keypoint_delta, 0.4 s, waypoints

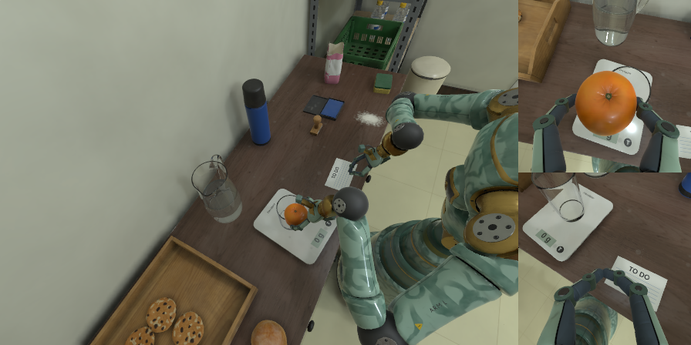R 197 629 400, -64 77 -4, -6 0 100, 0, tips 0 -6 95, 0 2 96. L 26 593 254, -58 78 22, 37 0 93, 54, tips 0 34 97, 0 -31 97. Camera 757, -10 83 55, 99 12 0

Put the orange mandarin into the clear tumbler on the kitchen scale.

R500500500t500502499i500496498 L528498522507503495510504525t500490500i500514499
